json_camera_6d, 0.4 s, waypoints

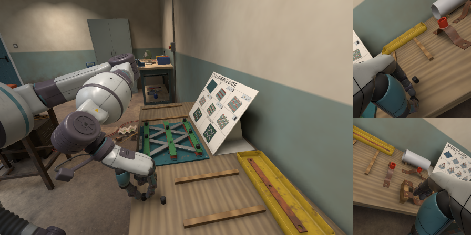R -183 207 163, 2 90 43, 99 5 -16, 119, tips 21 -14 152, 30 130 154, 6 130 155. L -100 225 468, 10 89 44, -98 16 -11, 0, tips 21 -44 153, 24 -74 154, 9 -54 88. Camera 424, -2 -90 -43
{"right": {"position": [-0.183, 0.207, 0.163], "rotation": [0.166, -0.432, 0.886, 0.986, 0.051, -0.160], "gripper": 0.119, "thumb": [0.021, -0.014, 0.152], "index": [0.030, 0.130, 0.154], "middle": [0.006, 0.130, 0.155]}, "left": {"position": [-0.100, 0.225, 0.468], "rotation": [0.167, 0.423, -0.891, -0.981, 0.159, -0.109], "gripper": 0.000, "thumb": [0.021, -0.044, 0.153], "index": [0.024, -0.074, 0.154], "middle": [0.009, -0.054, 0.088]}}

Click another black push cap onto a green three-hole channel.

{"right": {"position": [-0.184, 0.207, 0.163], "rotation": [0.166, -0.432, 0.886, 0.986, 0.051, -0.159], "gripper": 0.119, "thumb": [0.021, -0.014, 0.152], "index": [0.030, 0.130, 0.154], "middle": [0.006, 0.130, 0.155]}, "left": {"position": [-0.104, 0.174, 0.476], "rotation": [0.167, 0.422, -0.891, -0.981, 0.160, -0.109], "gripper": 0.000, "thumb": [0.022, -0.054, 0.150], "index": [0.026, -0.063, 0.151], "middle": [0.009, -0.054, 0.083]}}
